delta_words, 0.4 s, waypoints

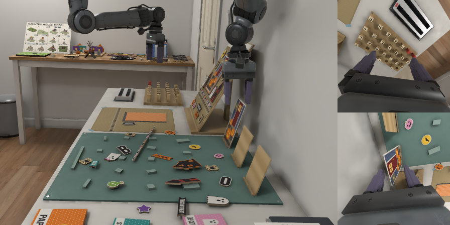R 232 260 1043, 7 100 0, -100 7 -4, 55. L -60 222 1648, 0 100 0, -53 0 85, 94. Base. Camera 1214, 1 29 96, 100 -4 0

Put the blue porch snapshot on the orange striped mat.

R left 6 down 5 tipleft 1 close 42 L right 0 B500500500
